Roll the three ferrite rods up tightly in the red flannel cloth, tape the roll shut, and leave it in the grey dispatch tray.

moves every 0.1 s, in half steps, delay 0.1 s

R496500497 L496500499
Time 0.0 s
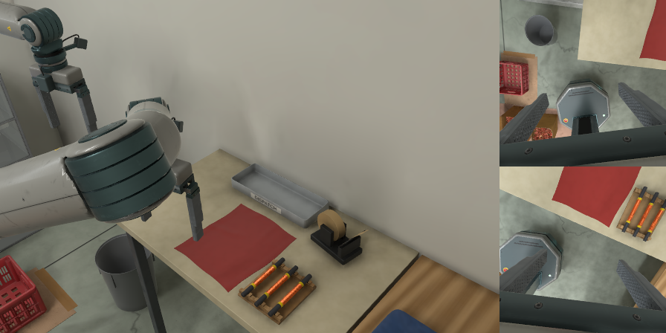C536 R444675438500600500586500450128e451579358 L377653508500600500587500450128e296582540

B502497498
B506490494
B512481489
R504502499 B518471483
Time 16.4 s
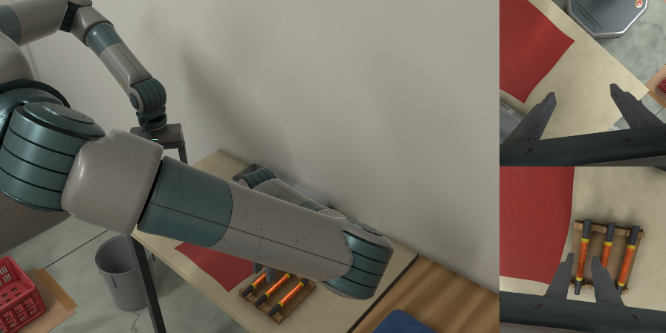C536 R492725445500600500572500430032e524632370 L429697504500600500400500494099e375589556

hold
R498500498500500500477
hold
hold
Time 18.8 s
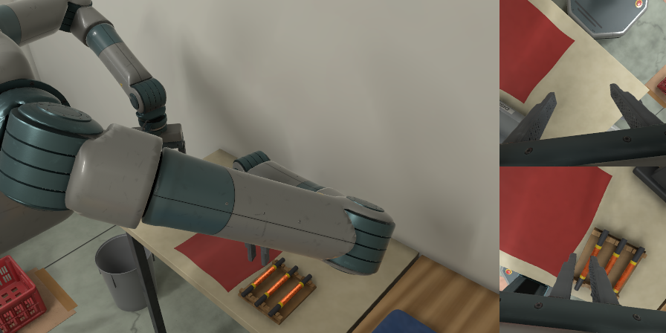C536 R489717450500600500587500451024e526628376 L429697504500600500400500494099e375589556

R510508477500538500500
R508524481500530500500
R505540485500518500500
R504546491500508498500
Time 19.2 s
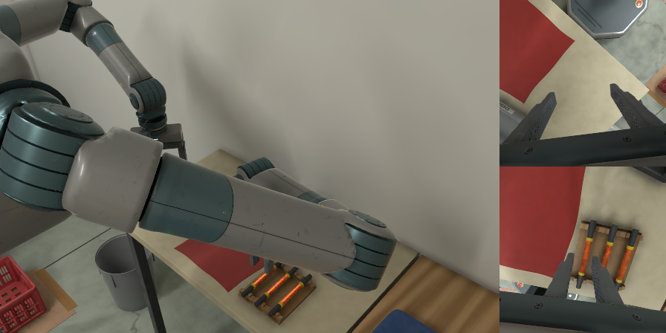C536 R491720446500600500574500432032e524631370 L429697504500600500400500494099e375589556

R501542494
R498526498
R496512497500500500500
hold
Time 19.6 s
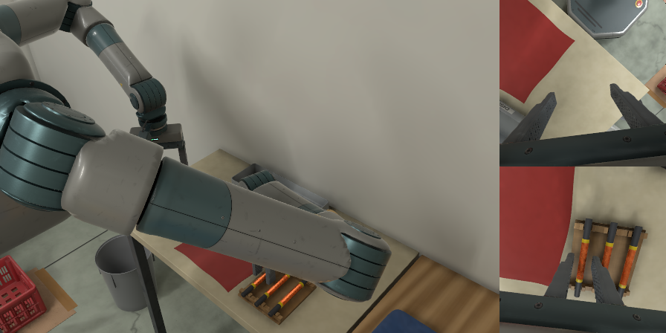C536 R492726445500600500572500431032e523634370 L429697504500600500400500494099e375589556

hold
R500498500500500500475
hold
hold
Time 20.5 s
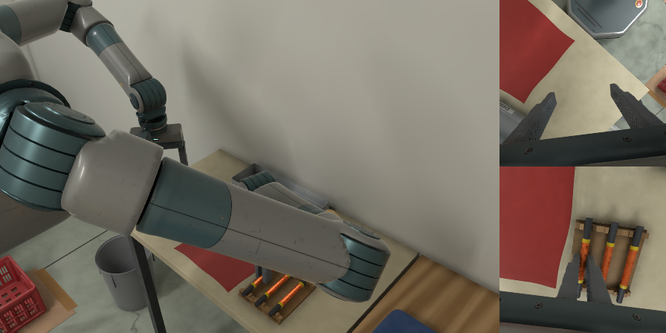C536 R491726445500600500573500431012e523633370 L429697504500600500400500494099e375589556

R492450511500466500500
R486464522500458500500
R482476533500454500500
R476488540500454500500
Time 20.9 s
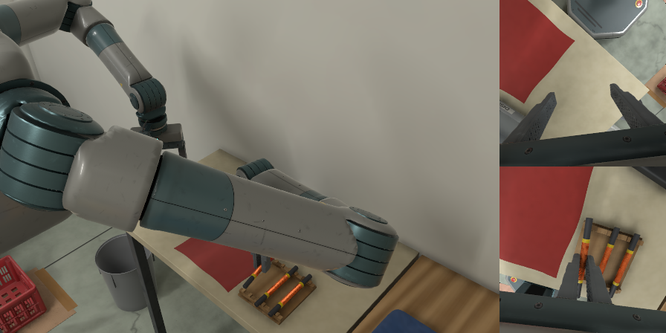C536 R491718446500600500584500445012e526628372 L429697504500600500400500494099e375589556

R476494542500454500500
R476496544500454500500
R476496544500454500500
R476496544500454500500
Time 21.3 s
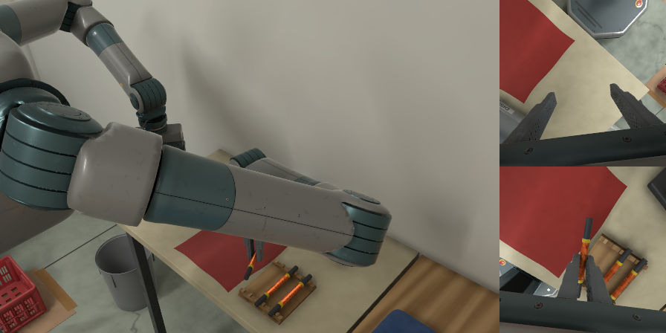C536 R487717454500600500596500471012e525627381 L429697504500600500400500494099e375589556

R476498542500454500500
R476498542502454498500e491488557
R476498544502454498500
R476498542502454500500
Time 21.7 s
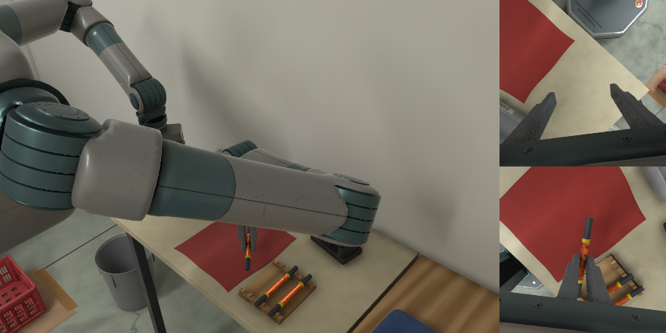C536 R483716461500600500600500498012e524626391 L429697504500600500400500494099e375589556

R478498543500454500500
R476496542500454500500
R476496544500454500500
R476498542500456500500
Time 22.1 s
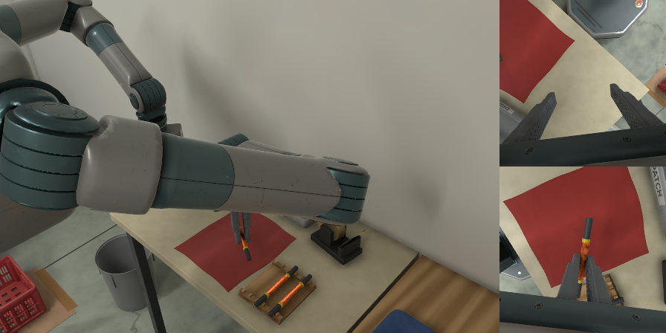C536 R478716470500600500596500529012e521624402 L429697504500600500400500494099e375589556

R476502542500456500500
R479514535502454498500
R483526527502454498500
R491536517502460500500
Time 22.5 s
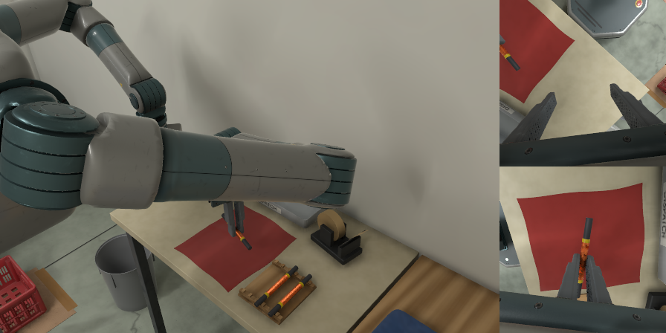C536 R475717477500600500586500551012e518623409 L429697504500600500400500494099e375589556

R495540507500468500500
R498528502500480500500
R498514498
hold
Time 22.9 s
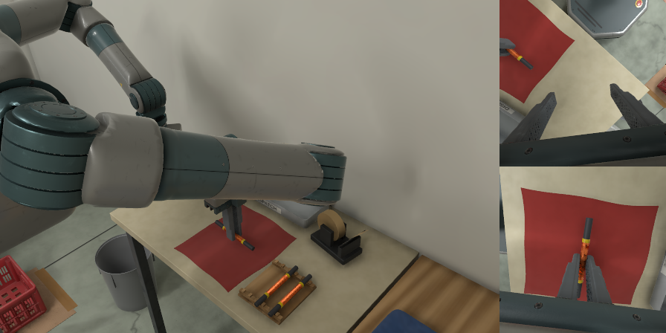C536 R473724479500600500573500568012e515625412 L429697504500600500400500494099e375589556

hold
R500498498
R500500498
R500510498
R500522498e493508507
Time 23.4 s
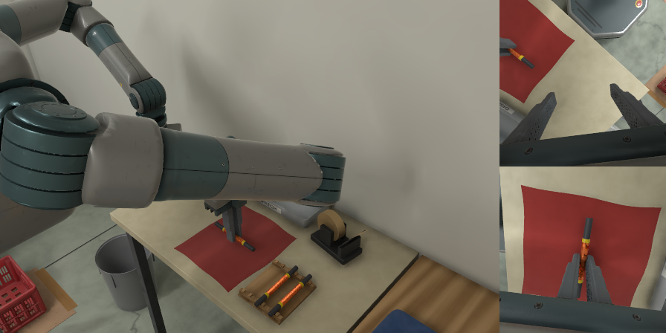C536 R473725479500600500573500569012e515626412 L429697504500600500400500494099e375589556

R500528498
R500526498500500500510
R500516498500500500507
hold
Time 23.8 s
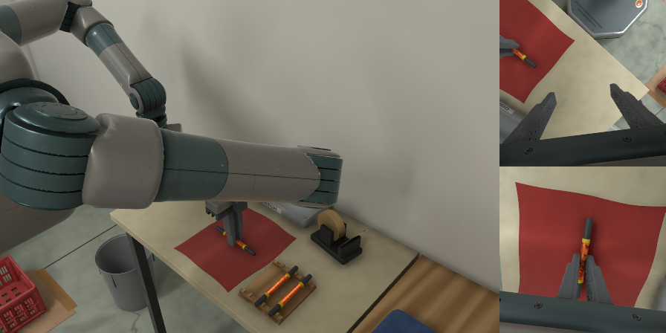C536 R473729479500600500573500569022e514627413 L429697504500600500400500494099e375589556

hold
R498494498
R498476498502506500500
R498454498502512500500
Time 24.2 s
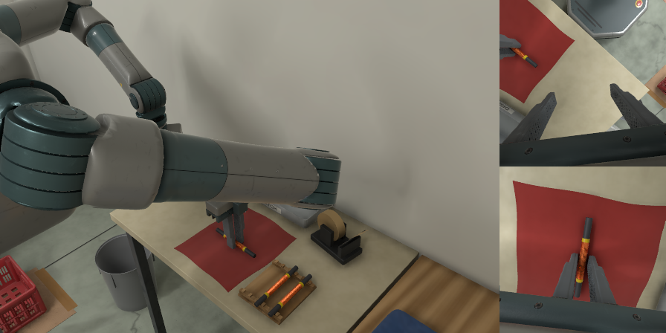C536 R474730479500600500573500569019e513628413 L429697504500600500400500494099e375589556

R501440496500524500500
R503438492500534500503
R510448481500542500500
R518460469500544500500
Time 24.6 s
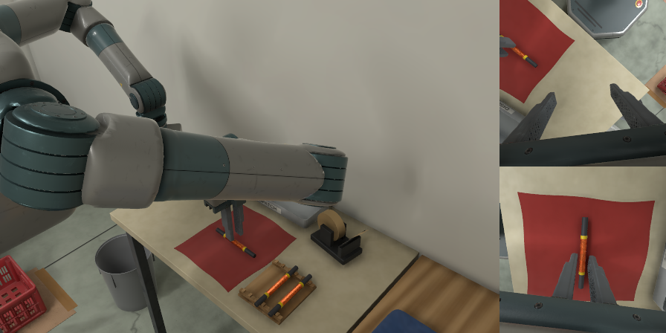C536 R474721479500600500580500560022e516624411 L429697504500600500400500494099e375589556

R522476457500544500500
R527486452500544500504e523496453
R528494448500544500500
R530494449498544500500
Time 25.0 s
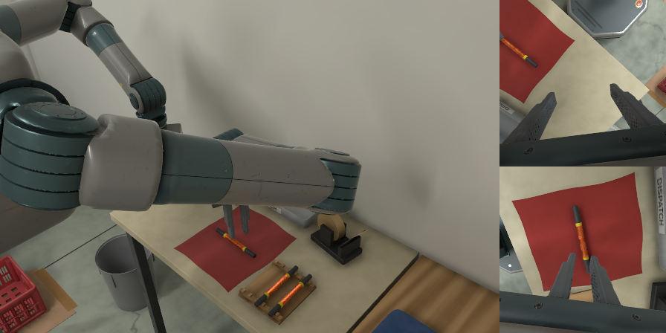C536 R477716473500600501593499536026e520624404 L429697504500600500400500494099e374589556

R530496449498544502500
R530496451500544502503
R528496450500544500500
R528496448500544500500
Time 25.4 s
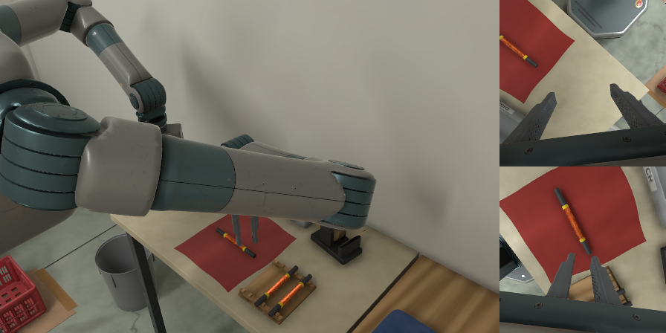C536 R483716465500600500599500510029e524624394 L429697504500600500400500494099e374589556

R528496450500544500500
R530496451500544500500
R528498450500544500500
R528496450500544500503
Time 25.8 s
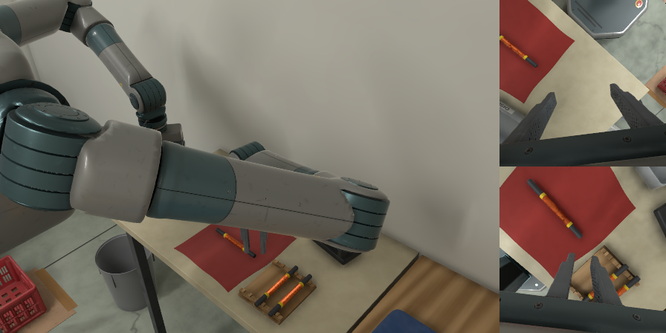C536 R488715456500600500599500484029e526625384 L429697504500600500400500494099e374589556

R530496449500544500500
R530496449500544500500e508494447
R528496450500544500500
R528496450500544500500
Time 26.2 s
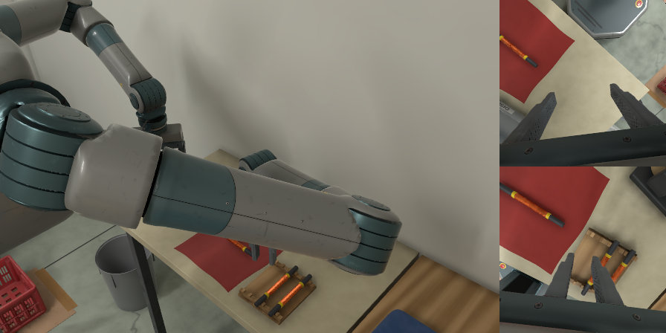C536 R493715448500600500591500458032e527625373 L429697504500600500400500494099e374589556

R527496452500544500500
R525496454500540500500
R516498468500528500500
R507498483
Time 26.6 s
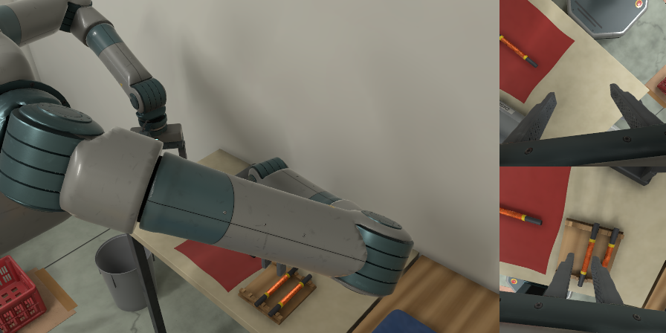C536 R498714440500600501577500436032e528624363 L429697504500600500400500494099e374589556

hold
hold
hold
R496528499498500500500
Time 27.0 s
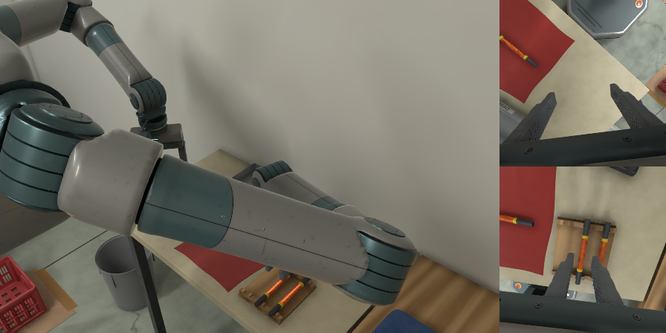C536 R500714438500600501573500431032e528624361 L429697504500600500400500494099e375589556

R496554497498502500500
R494568497
R498558498
R498536500
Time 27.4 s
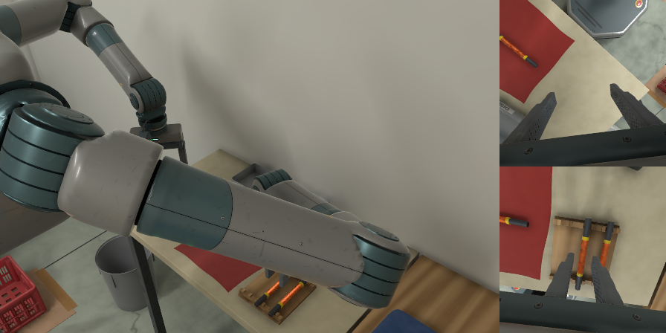C536 R499721437500600499572500431032e526628362 L429697504500600500400500494099e375589556

hold
R498504500
hold
R498500498500500500476
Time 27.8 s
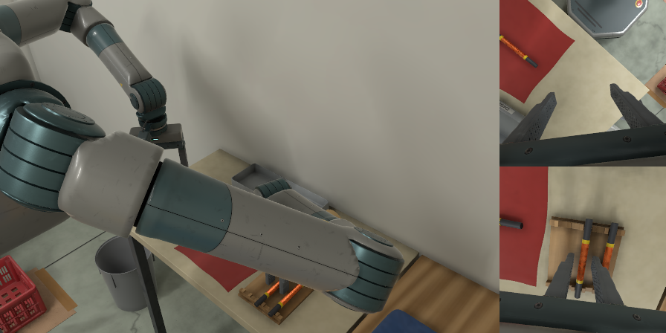C536 R499726438500600500572500431032e525630362 L429697504500600500400500494099e375589556

R498498498
hold
hold
R498494500
R498476500500496500495e509482506
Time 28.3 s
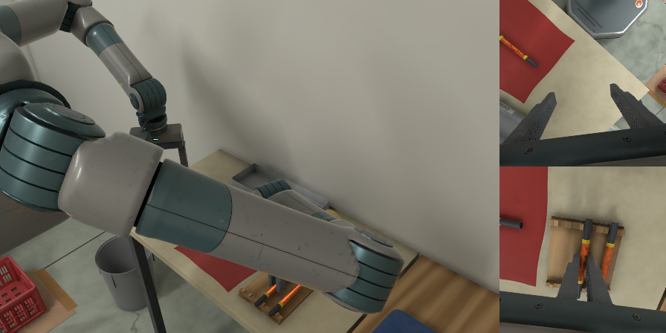C536 R499726437500600500572500431012e525630362 L429697504500600500400500494099e375589556

R498454502500490500500
R492444509500478500500
R485448517500466500500
R472464529500456500500
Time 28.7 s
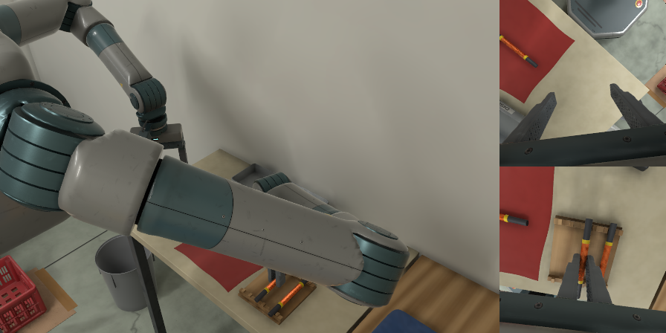C536 R499721438500600500576500435012e527626362 L429697504500600500400500494099e375589556

R466480539500454500500
R461490544500454500500
R461496546500454500500
R461498546500454500500
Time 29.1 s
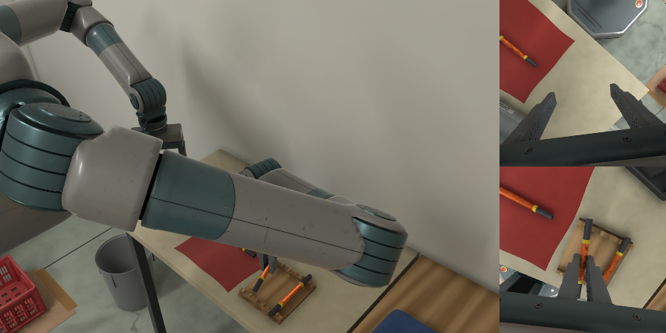C536 R494716444500600500590500457012e528625370 L429697504500600500400500494099e375589556

R461498544500454500500
R461498544500454500500
R459498545500454500500e492494568
R459498545500454500500
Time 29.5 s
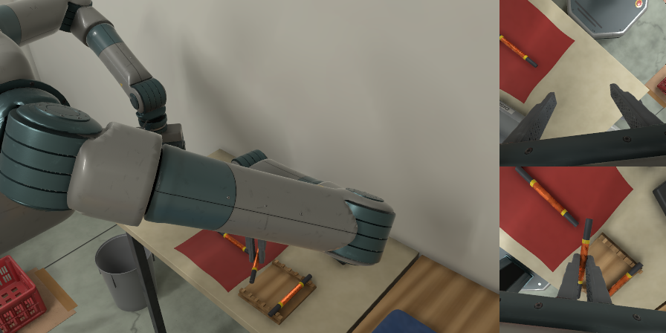C536 R487717453500600499599500487012e526625383 L429697504500600500400500494099e375589556

R461496546500454500500
R461498544500454500500
R461498544502454500500
R461498546502454500500
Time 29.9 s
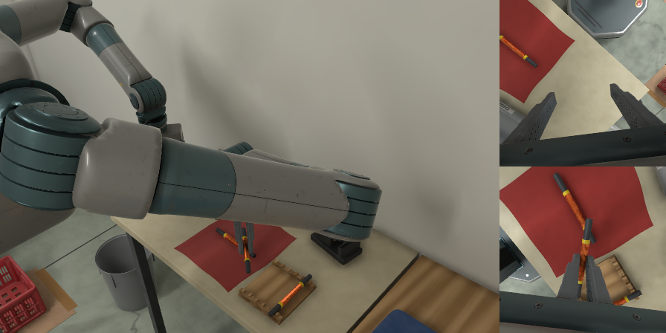C536 R481717460500600499599500511012e524625392 L429697504500600500400500494099e375589556

R461498546500452500500
R461498544500452500500
R461500544500454500500
R464508540502454500500
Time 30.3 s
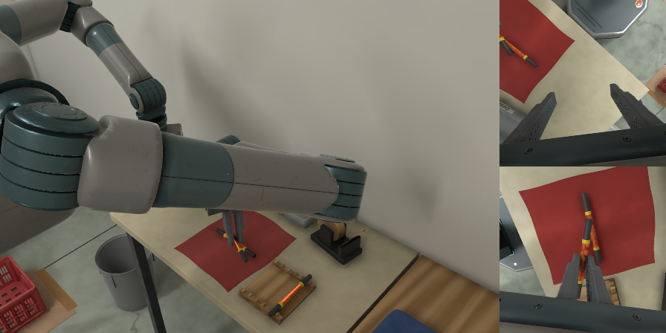C536 R473717469500600499591500542012e520624404 L429697504500600500400500494099e375589556

R469522535502456500500
R480538521502460500500
R490544510500468500500e481512523
R496532501500480500500e489508514
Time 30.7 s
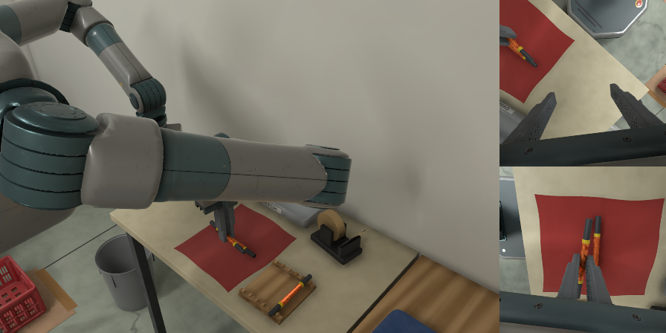C536 R469720474500600499579500562012e516625410 L429697504500600500400500494099e375589556

R500514498e495502507
R500502498e500500502
hold
hold
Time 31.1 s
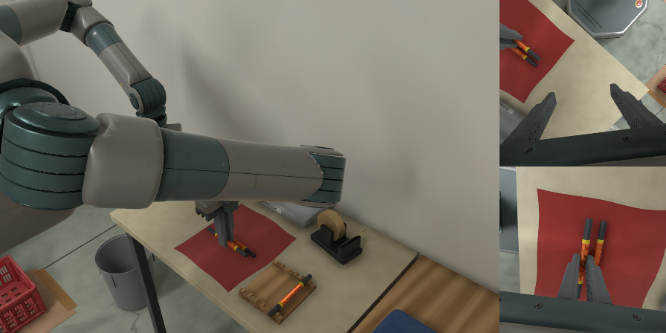C536 R468725475500600499573500569012e515626412 L429697504500600500400500494099e375589556

R499510496
R499520496
R499528494502500500500
R500526498502500500510
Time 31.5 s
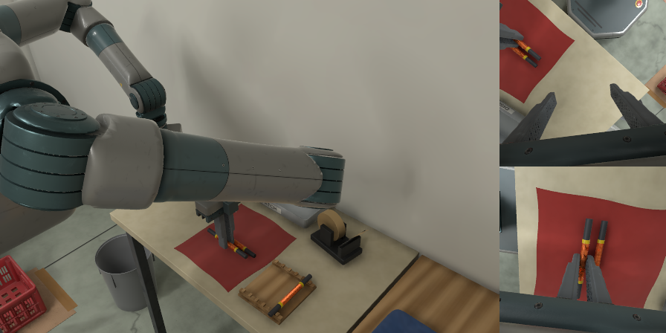C536 R468726474500600499573501569012e515627411 L429697504500600500400500494099e374589556

R500518498502500500507
R498504498
R498474498500504498500
R500448498500510498500
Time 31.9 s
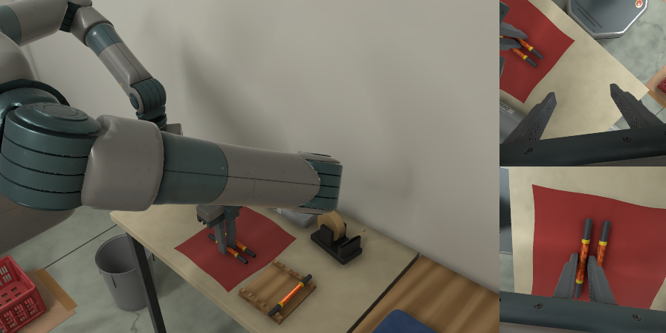C536 R468730474500600500573500569019e514629411 L429697504500600500400500494099e374589556

R503432494500524500500
R509436485500534500503
R521450473500542500500
R532464461500544500500e526486456
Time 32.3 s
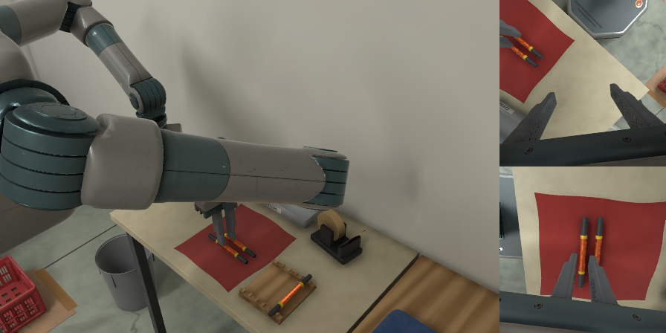C536 R469721474500600500580500560022e517625409 L428697504500600500400500494099e374589556

R539480452500546500500e529490444
R540490448500544502504
R540496446500544500500
R542496447500544500500
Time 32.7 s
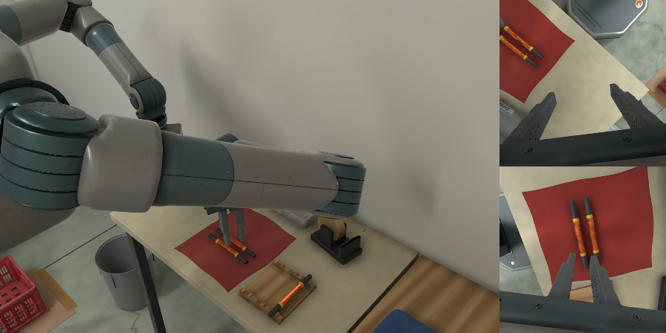C536 R475716467500600500593500536026e522623400 L429697504500600500400500494099e374589556

R542496447500544500500
R542496447500546500503
R542498447500546500500
R544496449500544500500
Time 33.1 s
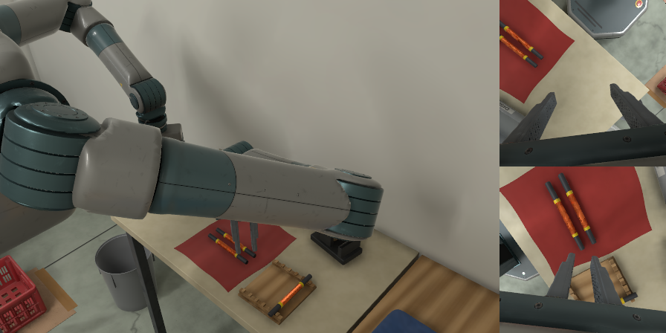C536 R483715457500600500600500507029e526624385 L429697504500600500400500494099e374589556

R544498447500544500500
R542496447500544500500
R540496446500544500500e509492439
R542496449500544500503e509488441
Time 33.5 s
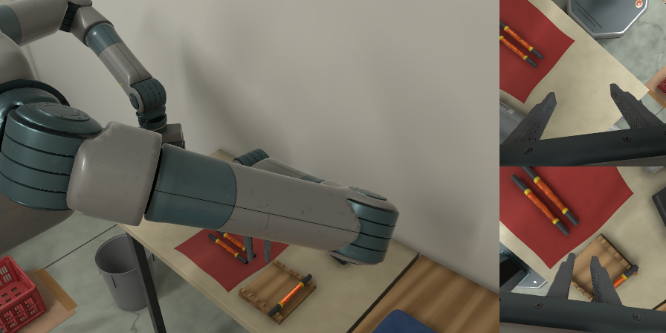C536 R491715448500600501598500480029e528624373 L429697504500600500400500494099e374589556

R542496449500544500500
R542498449500546500500
R542496447500546500500
R542496449500544500500
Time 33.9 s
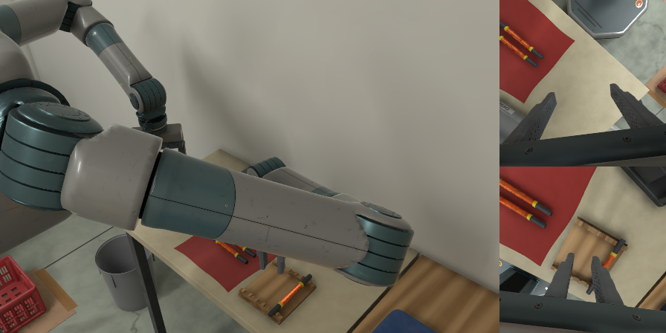C536 R499715439500600501589500454032e529622362 L429697504500600500400500494099e375589556

R540496450500542500500
R535498454500538500500
R524496468500526500500
hold
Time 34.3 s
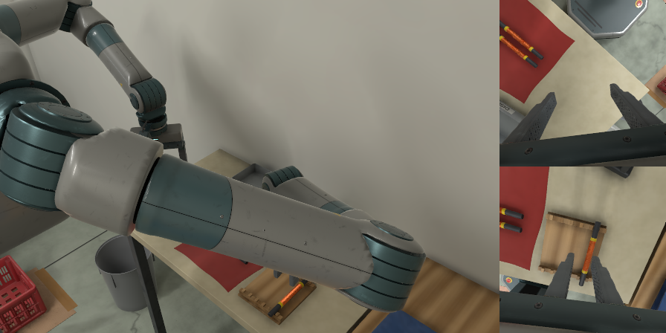C536 R505715432500600501577500436032e529621355 L429697504500600500400500494099e375589556

R501498496500504500500
hold
hold
hold
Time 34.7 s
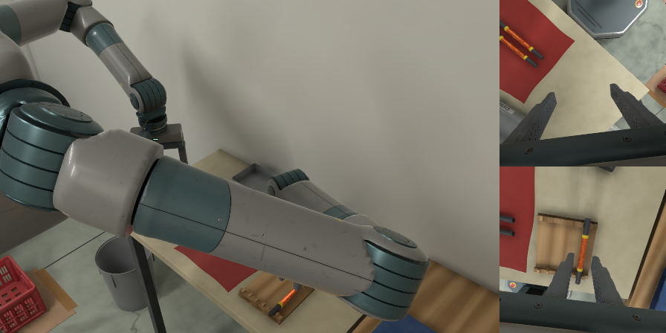C536 R507714430500600501573500431032e529620352 L429697504500600500400500494099e375589556

hold
R498526500498502500500
R496554499
R496568499e488530518
R498558500
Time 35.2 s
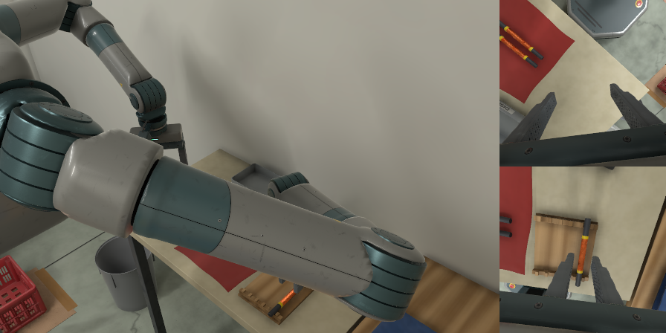C536 R507720430500600500572500431032e527624354 L429697504500600500400500494099e375589556

R498534498
R498516498
R498502500
hold
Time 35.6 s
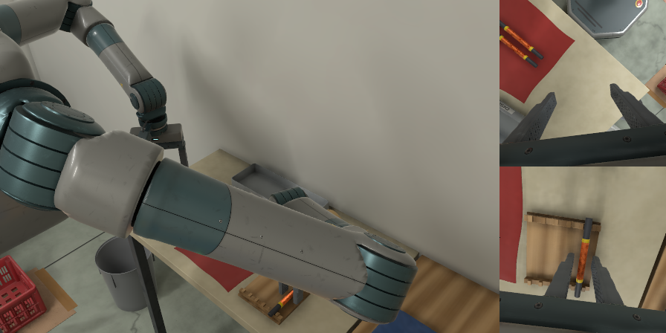C536 R507726430500600499572500431032e527626355 L429697504500600500400500494099e375589556

hold
R498498500500500500476
hold
hold
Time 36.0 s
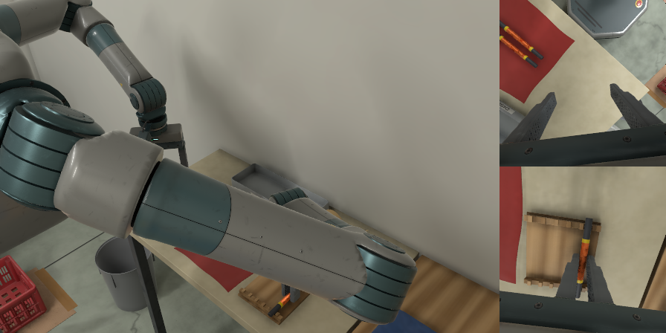C536 R507726430500600500572500431012e527626355 L429697504500600500400500494099e375589556

hold
R498484500500498500500
R498462500500496500495
R493444507500486500500
R481442517500472500500
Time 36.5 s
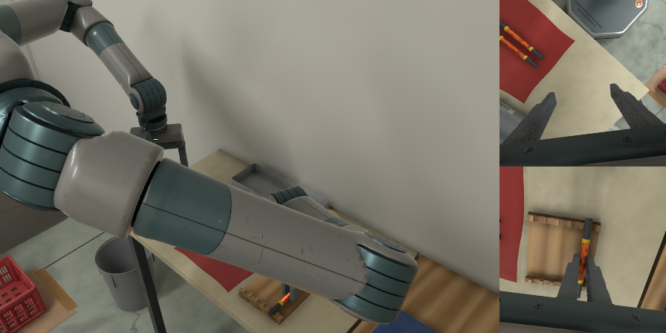C536 R507724430500600500573500431012e527625354 L429697504500600500400500494099e375589556

R466456528500460500500
R456476539500456500500
R449490543500454500500
R447496547500454500500e501504569
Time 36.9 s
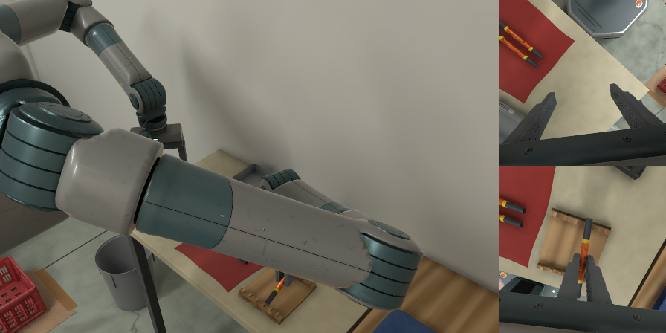C536 R502717434500600500585500447012e529622358 L429697504500600500400500494099e375589556

R447498547500452500500
R447498547500452500500
R447498547500452500500
R445498547500454500500
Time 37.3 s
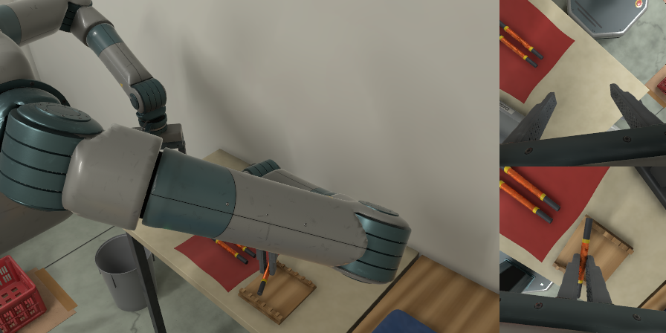C536 R492716443500600500597500476012e528623373 L429697504500600500400500494099e375589556

R445498547500454500500
R447496547500454500500
R447496547500452500500
R447498547500452500500
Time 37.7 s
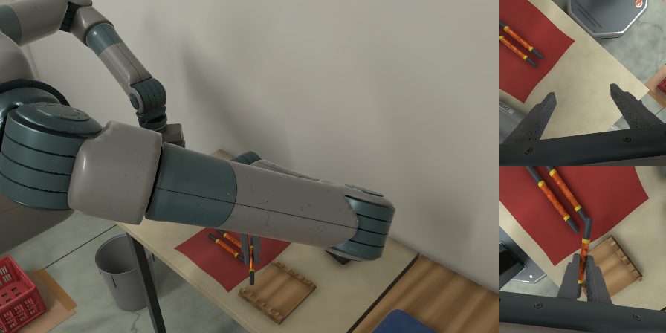C536 R484716451500600500600500501012e526625382 L429697504500600500400500494099e375589556

R447498547502454500500
R447498545502454500500e483494572
R447498545502454500500e480494574
R447498547500452500500
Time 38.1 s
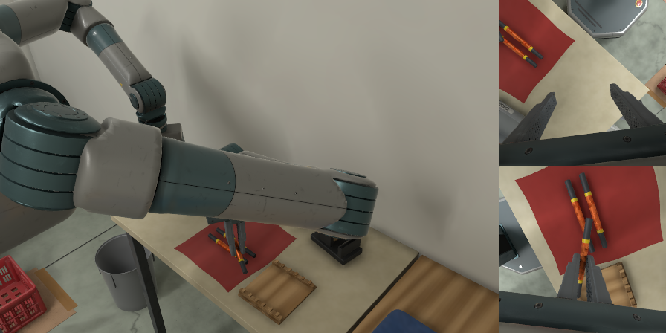C536 R474716460500600500595500532012e522624397 L429697504500600500400500494099e375589556

R449504545500452500500
R451512544500454500500
R462528532500458500500
R476542518500464500500
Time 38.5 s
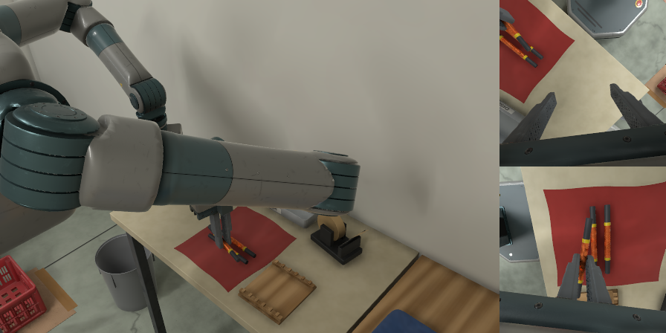C536 R466717467500600500584500555012e519624406 L429697504500600500400500494099e375589556

R491542506502476500500
R496526499502486500500
R498510498
hold
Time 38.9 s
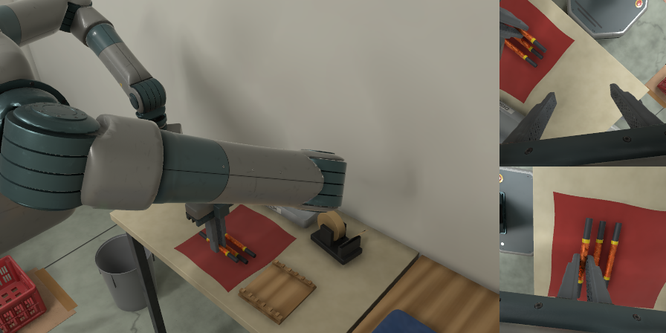C536 R463724470500600500573500568012e515627410 L429697504500600500400500494099e375589556

hold
hold
R500510498 L510520481500500500483
R500520498 L519542461500500500460
R501528496500502500500 L531566441500500500461
